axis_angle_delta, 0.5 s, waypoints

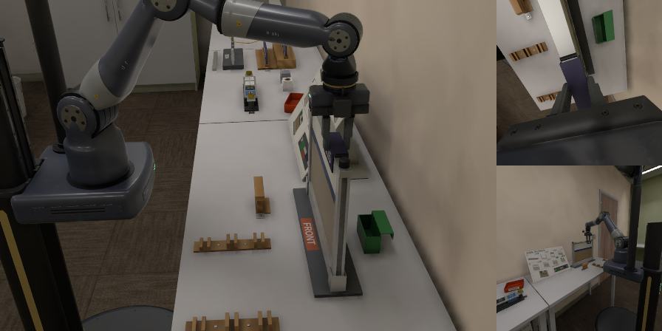R 610 -179 315, 0 0 -100, 100 1 0, 31. Base. Camera 425 -1127 801, 0 87 -49, 100 -2 -4

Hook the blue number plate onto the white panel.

position: 0.0 0.0 -0.4; rotation: -0.63 0.36 -0.69 0.6; gripper: 2.8
base: 0.0 0.1 0.0
